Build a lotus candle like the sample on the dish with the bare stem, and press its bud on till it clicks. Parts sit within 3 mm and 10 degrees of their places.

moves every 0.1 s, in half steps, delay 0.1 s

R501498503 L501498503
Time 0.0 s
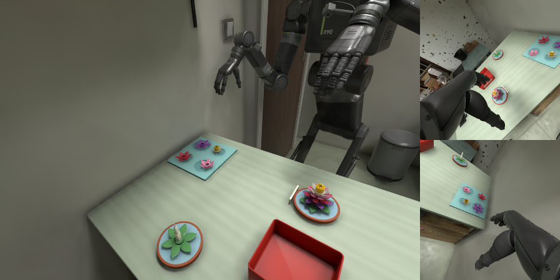C532 R518569474500600500420500440096t515488623i521606624m504606625r487607622l472604602e583577512 L578542378500600500580500560096t515512623i521394624m504394625r487393622l472396602e661528362

Lm500502500
Li498500500m500519499r500511501l500502501
Li496500500m500544485r500542494l502524507
Li495500500m502555462r502564467l506554496
Lm502542456r503552448l507561468
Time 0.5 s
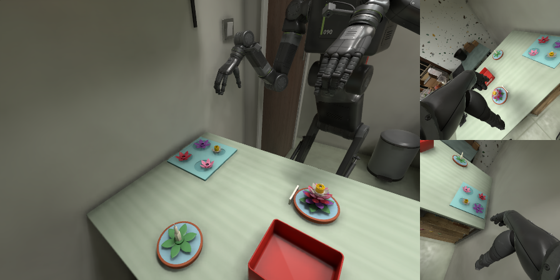C532 R518569474500600500420500440096t515488623i521606624m504606625r487607622l472604602e583577512 L578542378500600500580500560086t515512623i518395624m504427618r487422620l473410608e661528362

Li498500500m502518468r502524456l504538454
Ll502512463
Lm500501494r500500495l500500483
Li500501500m500500496r500499495l501500494
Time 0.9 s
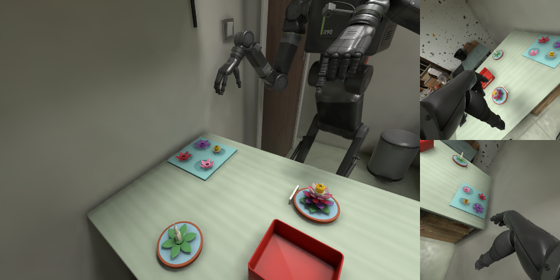C532 R518569474500600500420500440096t515488623i521606624m504606625r487607622l472604602e583577512 L578542378500600500580500560072t515512623i516395624m506456578r490460570l478461563e661528362

R519506494500496500500e509506516 L501506503499496502500t500494501i500506501
R546518482500490500500e520514541 L502518501501492503500t500489501i500511501
R573532470500486500500e528518566 L504532501505486504500t500488501i499515501r500500499
R589538462500484500500e527516583 L504538501504484506500t500488500i500507500
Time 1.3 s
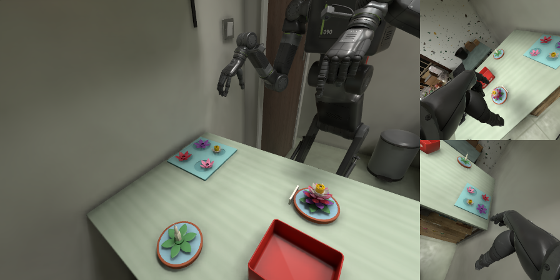C532 R523571472500600500422500437096t515488623i521606624m504606625r487607622l472604602e584578515 L578545378499600501578500562059t515504624i516404625m506456575r490460566l479461559e662529362

R596542459498482499500e521508587 L503542503504482506500t500494500i500506500
R599544457498480499500e516502579 L501544503504482506500t500498500i500502500
R598544459498480499500e511500567 L501544503504480506500t500491500i500511500m500500498r500500499l500500499
R596542459498480499500e516500547 L500542500504480506500t500498500i500501500m500500499r500500499l500499500
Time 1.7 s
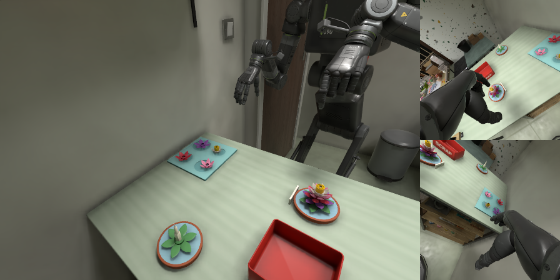C532 R542580463499600500431500428096t515488623i521606624m504606625r487607622l472604602e589580531 L578553378495600504570500572048t515497624i515412625m506456575r490460566l479461559e664534363

R596542459498480499500 L502542501506482506500r501500500
R596544460500480500500 L501542503504482506500m500500501r500500501l500500501
R596544459498480499500e543506504 L501542504504482508500
R594542458498480499500e518500510 L501542503504482508500
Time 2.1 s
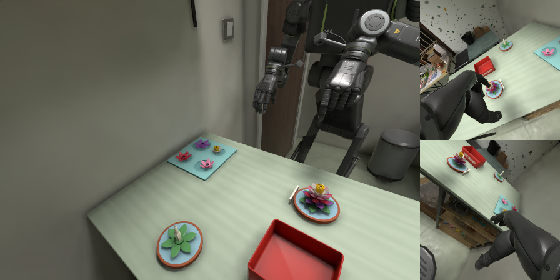C532 R561588455499600500441500419096t515488623i521606624m504606625r487607622l472604602e595581537 L578562378490599507560501580045t515494624i515413625m506456574r490460566l479461560e667539366

R592540459499480497500e512500508 L502542501504482506500
R582538464500482500500e519502500 L501538498505484504500
R559528475500488500500e525502496 L500526500503488503500
R529512489 L500512500
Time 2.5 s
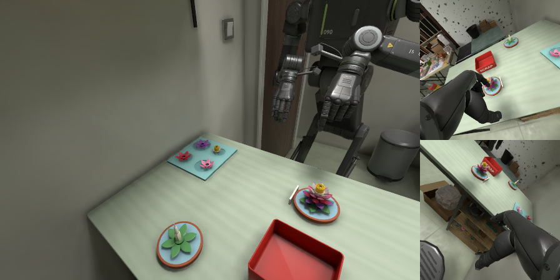C532 R578597447499600500452500412096t515488623i521606624m504606625r487607622l472604602e599582538 L578570378486599509550500586045t515494624i515412625m506456574r490460567l478461560e669544368

hold
hold
hold
hold
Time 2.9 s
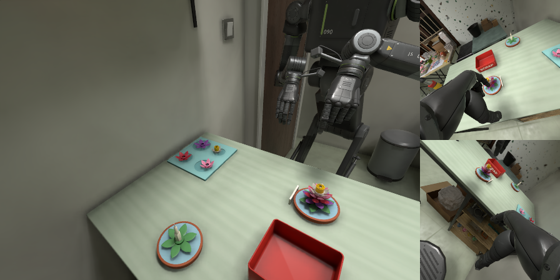C532 R580597446499600500453500412096t515488623i521606624m504606625r487607622l472604602e601582538 L578571378485598509549500587045t515494624i515412625m506456574r490460567l478461560e669545369

L499498502
hold
L499496504
hold
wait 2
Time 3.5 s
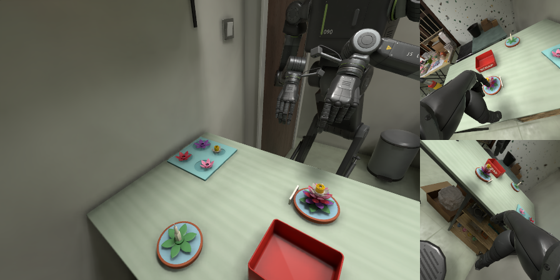C532 R580597446499600500453500412096t515488623i521606624m504606625r487607622l472604602e601582538 L578571379485598509549500587045t515494624i515412625m506456574r490460567l478461560e669545369

B500500499
B502501493
B505503483
B508505471
B511506459
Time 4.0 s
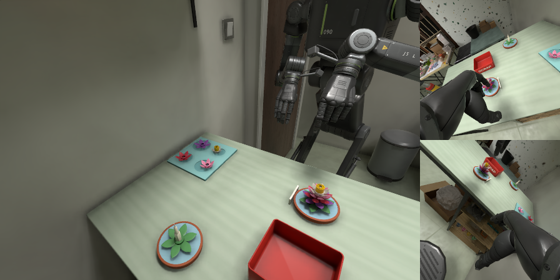C532 R579597447499600500450499414096t515488623i521606624m504606625r487607622l472604602e602582538 L574570380485598509552500585045t515494624i515412625m506456574r490460567l478461560e666545367

B514508449
B517509440
B519510431
B521511424
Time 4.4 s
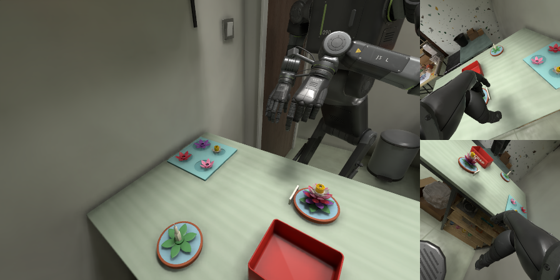C532 R571597451499600500437499422096t515488623i521606624m504606625r487607622l472604602e607582538 L556571385487598511564500576045t515494624i515412625m506456574r490460567l478461560e647545359

B522512421
R498498502 B523512419
B523511419
B523511420
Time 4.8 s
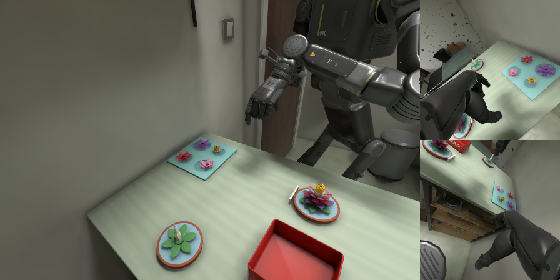C532 R560597459499600500421500439096t515488623i521606624m504606625r487607622l472604602e615582536 L531571398490598514580500560045t515494624i515412625m506456574r490460567l478461560e614545353

L499498504 B522511422
B520511428
B518510436
B516509443
